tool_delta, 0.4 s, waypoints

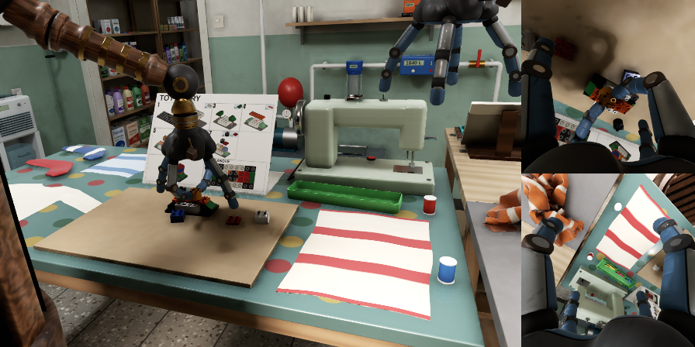R 335 123 747, 0 100 0, -87 0 50, 195, tips 0 -110 179, 109 0 179, 0 109 179, -109 0 179. L -187 400 931, 0 100 0, -52 0 -86, 26, tips 0 23 161, 121 0 175, 0 -23 161, -116 0 177. Camera 1225, -2 35 94, 100 5 0

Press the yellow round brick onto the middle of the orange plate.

R500500500500500500500t500500500 L471486505500500502485t500492495i496500502m499513491r500500500
